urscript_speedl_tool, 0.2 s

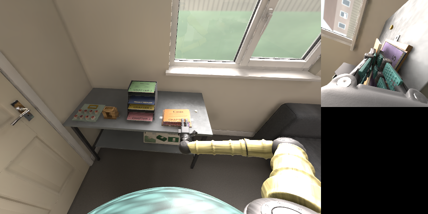R 188 749 639, 12 5 99, 8 99 -6, 6. Base. Head -11 43. Camera 809, 0 68 73, 100 0 0

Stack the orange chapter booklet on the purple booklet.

speedl(in_tool([-0.006, 0.058, 0.003, 0.00, 0.00, 0.00]), a=5)
rq_move(255)
set_base([0.000, 0.000, 0.00])
set_head([0.00, 0.00])
